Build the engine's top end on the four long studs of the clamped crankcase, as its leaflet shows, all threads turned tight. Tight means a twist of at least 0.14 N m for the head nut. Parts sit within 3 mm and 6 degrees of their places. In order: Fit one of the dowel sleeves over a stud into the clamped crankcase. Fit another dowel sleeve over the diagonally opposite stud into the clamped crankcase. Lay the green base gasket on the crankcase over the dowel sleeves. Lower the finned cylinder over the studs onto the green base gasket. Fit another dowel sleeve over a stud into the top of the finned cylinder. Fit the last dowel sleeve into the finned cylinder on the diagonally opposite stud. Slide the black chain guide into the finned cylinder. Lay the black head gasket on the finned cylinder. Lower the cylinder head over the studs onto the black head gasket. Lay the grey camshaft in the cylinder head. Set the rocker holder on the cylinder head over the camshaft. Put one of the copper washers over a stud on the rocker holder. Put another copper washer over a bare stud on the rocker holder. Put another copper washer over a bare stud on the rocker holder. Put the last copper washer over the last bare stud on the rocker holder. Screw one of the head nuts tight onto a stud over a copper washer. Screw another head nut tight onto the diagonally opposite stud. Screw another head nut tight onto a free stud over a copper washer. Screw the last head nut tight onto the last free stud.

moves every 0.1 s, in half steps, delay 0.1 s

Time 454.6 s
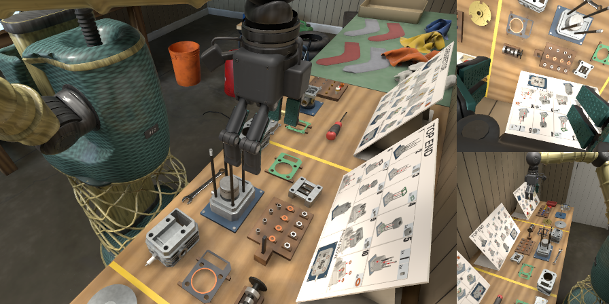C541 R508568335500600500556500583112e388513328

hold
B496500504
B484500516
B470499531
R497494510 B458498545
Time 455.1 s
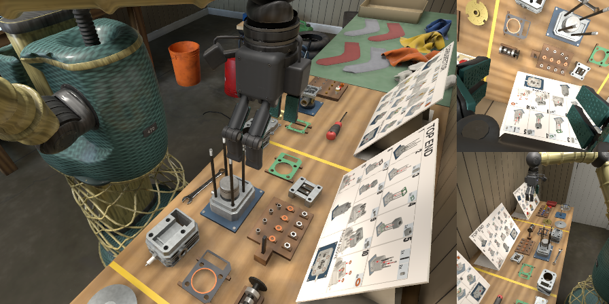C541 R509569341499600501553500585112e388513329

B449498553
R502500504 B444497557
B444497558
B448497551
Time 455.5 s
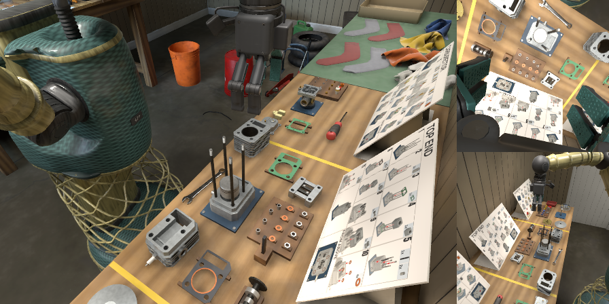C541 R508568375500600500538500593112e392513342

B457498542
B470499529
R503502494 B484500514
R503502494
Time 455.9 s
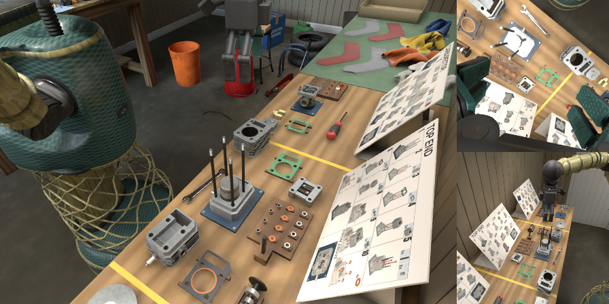C541 R504568398500600500527500596112e392513353

hold
R500500500
hold
hold
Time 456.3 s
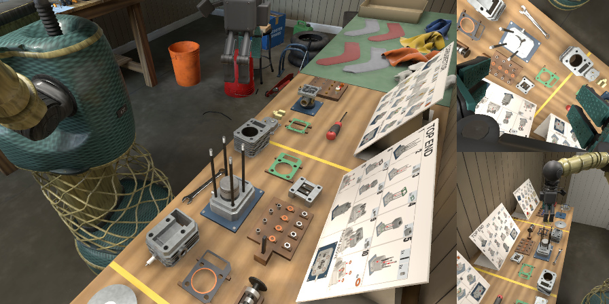C541 R503568398500600500527500596112e391513353

hold
R501510486500506500500
R501524470500512500500
R503538448500518500500
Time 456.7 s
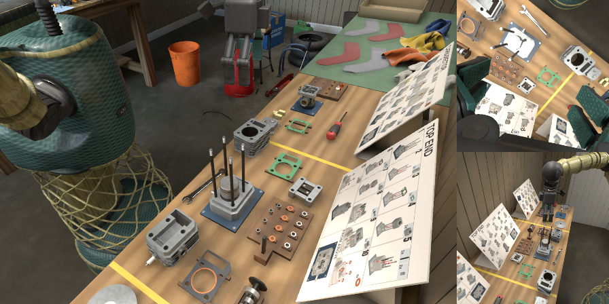C541 R504570396500600500530500595112e391513353

R505546436500522500500e491518473
R504540446500520500500e493518475
R502528462500516500500
R502516480
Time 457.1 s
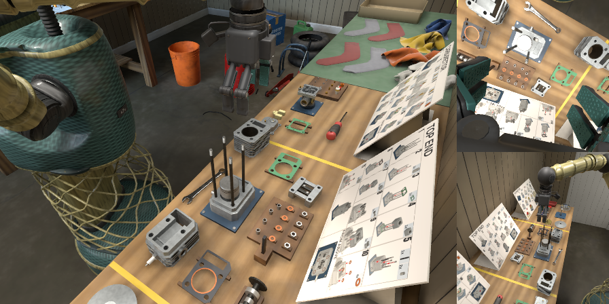C541 R505579383499600501544500590112e390517348

R501508492498504498500
hold
hold
R500498500
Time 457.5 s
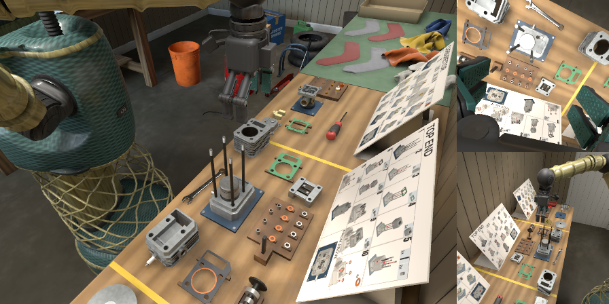C541 R505581381500600500547500588112e389517347

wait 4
R498500502
hold
hold
hold
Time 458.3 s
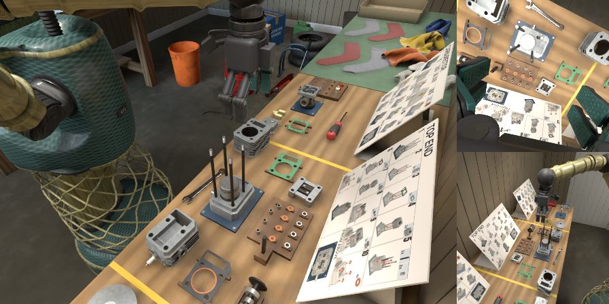C541 R505581381500600500547500588112e389517347

R501498488500488500490
R501498470500476500466
R499500450500462500500e496532465
R499502436500448500460e495542455
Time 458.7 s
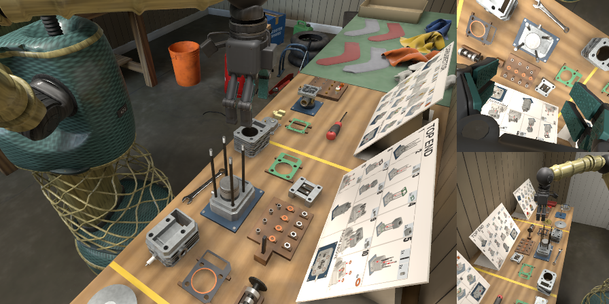C541 R505580377500600500535500594086e389519345

R500506426500440500475e495544455
R500514424498438500469e494544457
R501542434498444500500e496548457
R502574446500456502500e498550458
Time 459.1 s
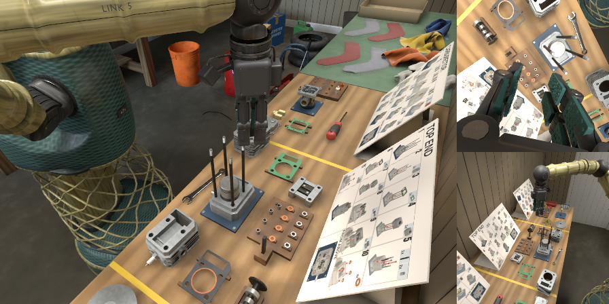C541 R505583361501600500490500600034e387529335

R501598468500474502500e502546464
R501610490e505538474
R500614502e506536479
R500612504e510534481
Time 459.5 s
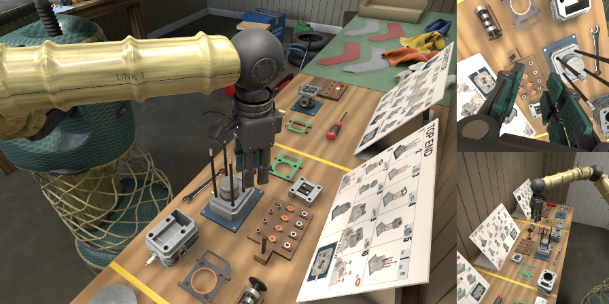C541 R505606355499600500474500597034e388539327

R500612500e512534481
R500614500e514536481
R500606502500500498500e516536486
R500594502e515532488
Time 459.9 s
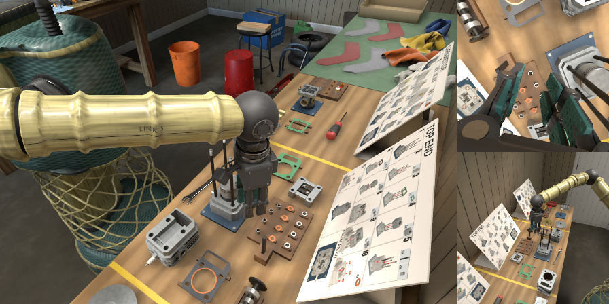C541 R505631355499600500474500597034e391546323

R500570502e513524491
R500546502
R500526502
R500514502
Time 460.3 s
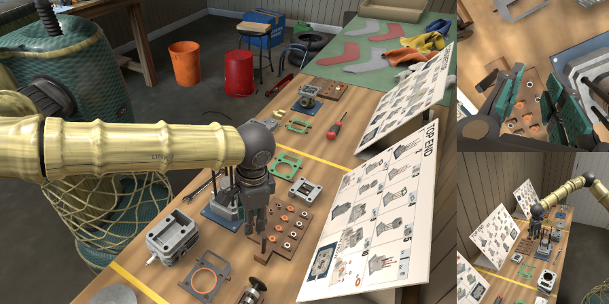C541 R505645355500600500474500597034e395552321

hold
hold
hold
R500510500500498500491
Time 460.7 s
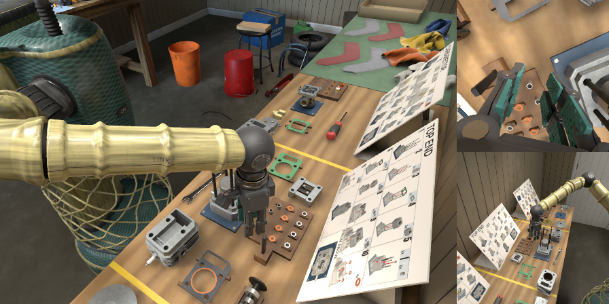C541 R505646355500600500474500597034e395552321

R500522498500494500483
R500530498500492500500
R500532500500494500500
R500528500e508514497
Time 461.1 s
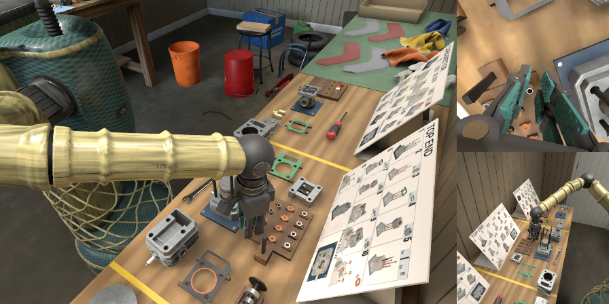C541 R505651354500600500470500596017e396554321

R500522500e506512497
Re502506498
R500502502
R500498502500500500491
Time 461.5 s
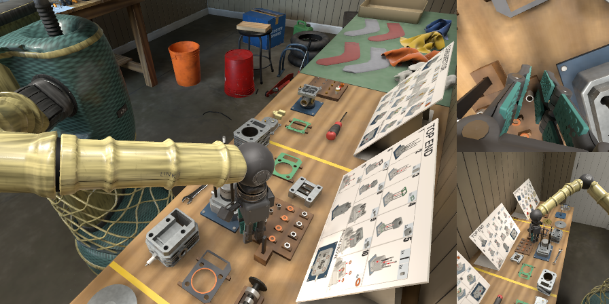C541 R505655354500600500470500595017e397556320

hold
hold
hold
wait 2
R500482502
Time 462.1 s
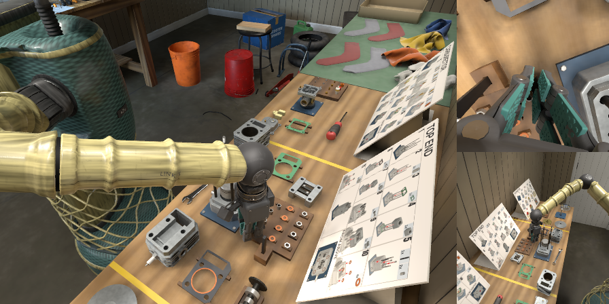C541 R505655354500600500470500595010e397556320

R498460502498498500500
R496432504498492500500e482480502
R493412507500484500500e476480502
R491396511500474500500e474474503
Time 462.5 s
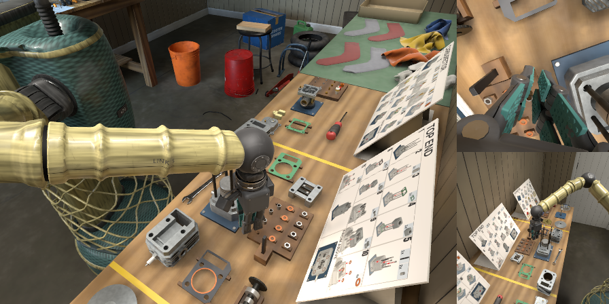C541 R504644355500600500466500594010e395553321

R489388513500468502500e473472505
R488384515500466502500e475472507
R488384515500464502500e477472510
R487384513500464502500e481472510
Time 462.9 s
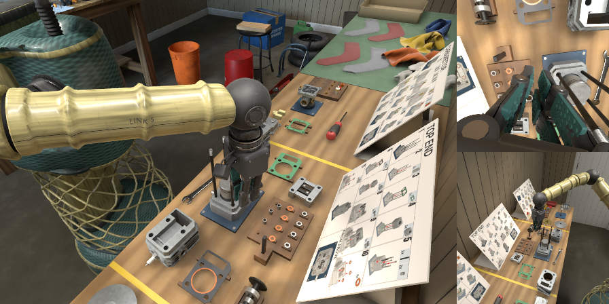C541 R502620357500600500444500583010e388547322

R486388515500464502500e483472510
R484410516500456500500
R482434520502448502500
R480464522500440502500
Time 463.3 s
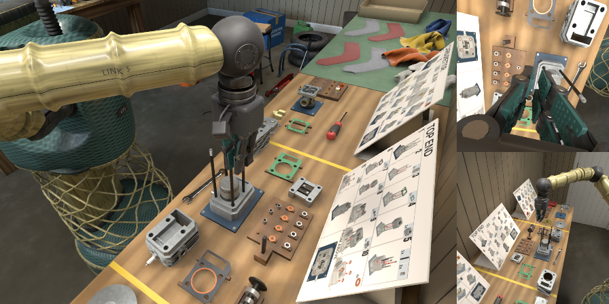C541 R498598360500600500421500561010e384542323

R480490522500438500500e493516489
R480506520500446502500e493522485
R484514514500458502500
R493516509500476500500
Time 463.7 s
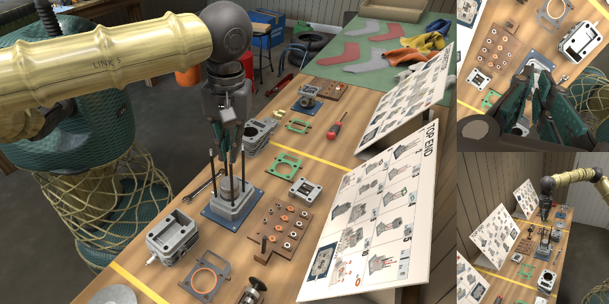C541 R494596365499600500403499523010e382544322

R498518504
R500516502
R500510500
hold
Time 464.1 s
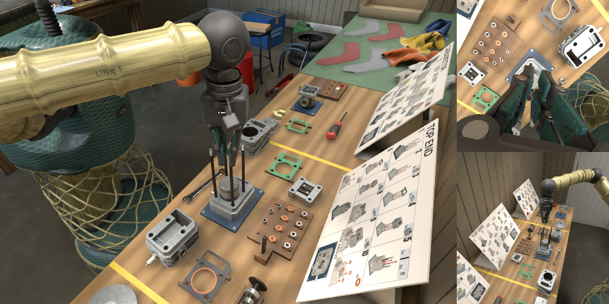C541 R493600365500600500401500516010e382546320

hold
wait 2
R502502502
R502506504
R500508502
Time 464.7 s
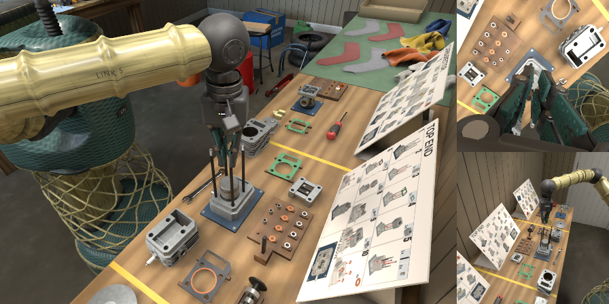C541 R494600365500600500401500516010e382546320

R500508502
R500508502
R500508502
R500506502
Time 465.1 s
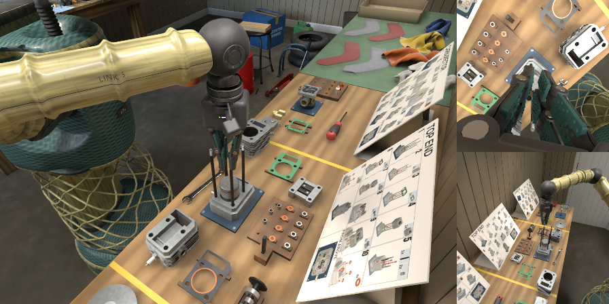C541 R494602365499600500401500516010e382546320

hold
hold
hold
R500514500504500500500
R500532500508500499500
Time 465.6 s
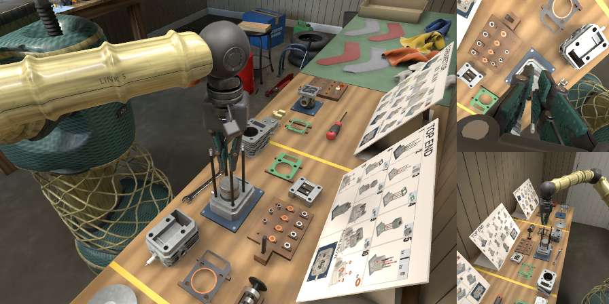C541 R494603365500600500401500516010e382546320

R500542500516500498500
R498544498524500496500e483552468
R498546498529500495500e480562464
R500548496531500493500
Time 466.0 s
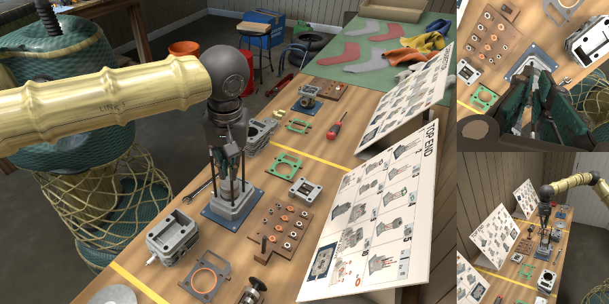C541 R493611365501599512401499516010e380554316

R500548498531500493500
R498548498529500495500
R500552500521500496500
R500554500512500497500
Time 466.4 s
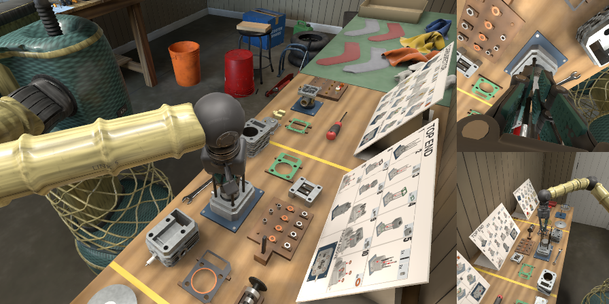C541 R493622364505594533401499516010e376566309

R500558502506500499500
R500560502
R500560500e503526492
R498554500
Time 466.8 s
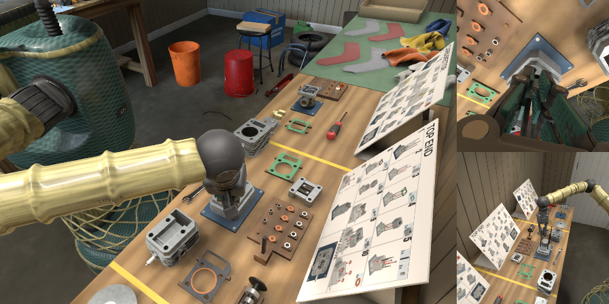C541 R493635364506592539401499516010e375572307

R498542500
R500526502
R500512502
hold
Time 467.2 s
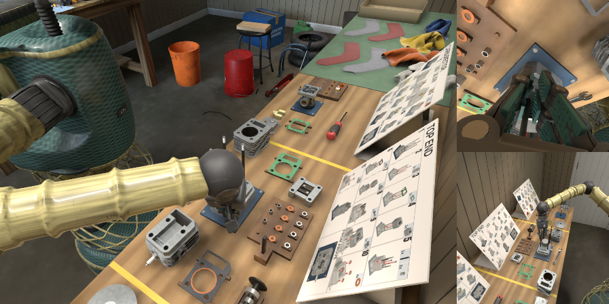C541 R493644364506592539401499516010e376575306

hold
hold
hold
R500500500500500500507
hold
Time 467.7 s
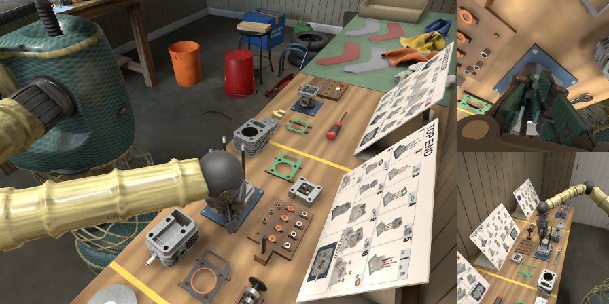C541 R493645364506592539401499516010e376575306

hold
R500498502
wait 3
R499486490
R496468478
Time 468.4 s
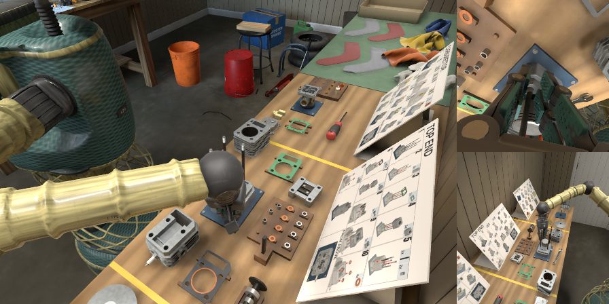C541 R493645364506592539401499516017e376575306

R494446465
R494430459498502502506
R501410470494510501500e489478505
R509394487492516503510
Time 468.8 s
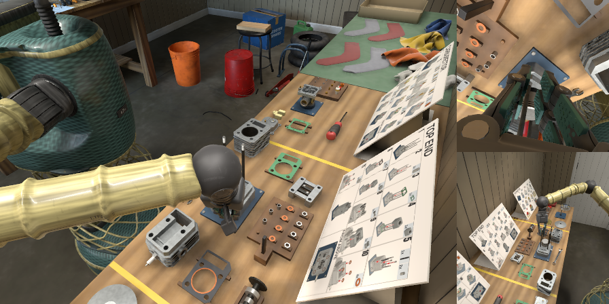C541 R492634357506592539401499517019e372573306

R516386500490518503500
R519386506488520503504
R523394510487524505500
R527412511485528507500e529438533
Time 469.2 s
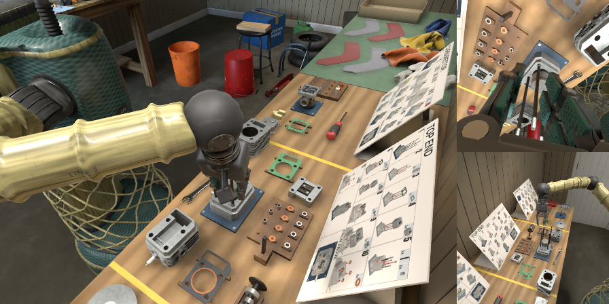C541 R495610355509595531405500530033e373563310

R531474511483534508500e537454530
R533542511481538510500e542468526
R531588507483534510500e542486518
R525606507487526509500e543500512
